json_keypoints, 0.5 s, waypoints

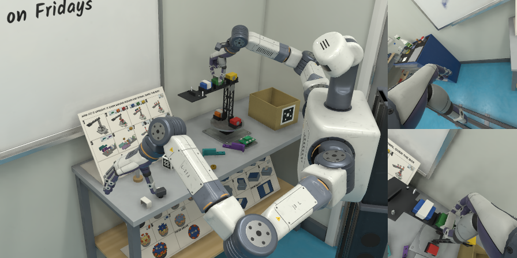R 470 -563 324, 0 0 -100, 77 -64 0, 23, tips 15 21 124, 15 72 125, 6 45 63, -10 43 56, -22 42 51. L 599 309 332, 0 0 -100, -100 0 0, 96, tips 15 12 123, 21 -106 124, 4 -106 125, -13 -107 122, -28 -104 102. Base. Camera 287 1218 1039, 14 -86 -48, -99 -16 1
{"right": {"points": [470.6, -562.8, 443.8, 453.9, -549.8, 323.8, 486.9, -576.9, 323.9], "thumb": [14.9, 20.9, 124.3], "index": [14.9, 71.9, 125.5], "middle": [6.5, 45.1, 63.0], "ring": [-9.8, 43.4, 55.7], "little": [-21.6, 41.8, 50.6]}, "left": {"points": [598.9, 309.1, 451.7, 540.9, 309.1, 331.7, 656.9, 309.1, 331.7], "thumb": [15.1, 12.0, 123.1], "index": [21.1, -105.6, 124.2], "middle": [4.0, -106.2, 125.3], "ring": [-12.6, -106.9, 121.5], "little": [-28.1, -104.4, 102.2]}, "base": [0.0, 0.0, 0.000]}

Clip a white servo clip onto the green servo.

{"right": {"points": [470.6, -562.8, 431.2, 459.8, -554.6, 311.1, 481.1, -572.1, 311.2], "thumb": [15.2, 32.4, 122.2], "index": [16.3, 60.4, 123.3], "middle": [6.5, 44.4, 62.6], "ring": [-10.0, 43.7, 55.5], "little": [-21.2, 41.8, 50.6]}, "left": {"points": [598.8, 309.1, 451.7, 540.8, 309.1, 331.7, 656.8, 309.1, 331.7]}, "base": [0.1, 0.1, 0.000]}
